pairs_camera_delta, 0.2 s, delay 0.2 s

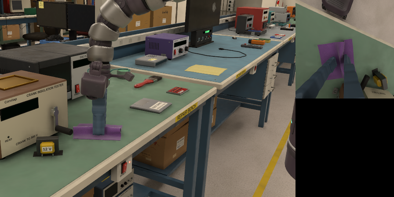R -153 101 1092, -4 99 15, 3 15 -99, 31. Camera 450, 4 -95 -31

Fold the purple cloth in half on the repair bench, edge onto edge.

position x=+0 y=+6 z=+0 rotation rx=-2.0 ry=+0.0 rz=-0.1 grip=-3
